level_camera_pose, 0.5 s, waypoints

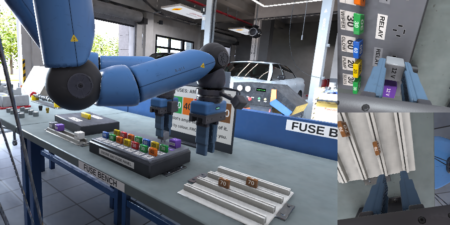R 104 197 614, 0 100 0, -65 0 -76, 24. L -7 224 858, 0 100 0, 66 0 76, 29. Base. Camera 1176, 1 18 98, 100 -5 0
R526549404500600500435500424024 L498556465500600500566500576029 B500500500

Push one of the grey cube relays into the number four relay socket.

R526549403500600500435500424024 L498560465500600500565500576000
